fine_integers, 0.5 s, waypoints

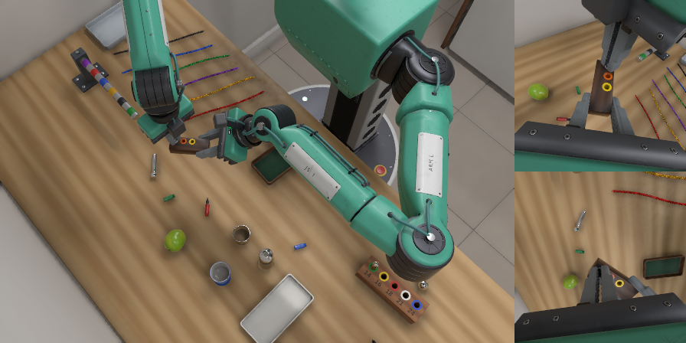R 560 -34 1022, -1 0 -100, -100 -2 1, 5. L 518 18 999, 53 -55 -64, -71 -70 1, 31. Camera 755 493 2051, -25 -30 -92, -76 65 -1
56001,-3411,102199,22348,-21964,-32,509,51808,1756,99944,23846,-9877,11026,3121

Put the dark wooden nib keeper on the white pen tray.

55977,-3396,102235,23233,-20973,-71,1809,51797,1727,99966,23857,-9897,11053,0
